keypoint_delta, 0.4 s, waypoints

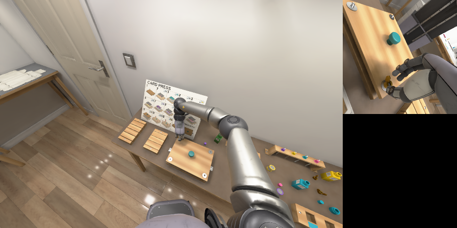R 55 605 352, -1 100 1, -3 1 -100, 20, tips 12 23 104, 20 56 106, 5 55 105, -8 34 56. Base. Head -5 49. Camera 1492, 0 75 66, 100 0 0

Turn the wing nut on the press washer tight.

R498499503469501475535500524t500500500i500500500m500500500r500500500 B500500500
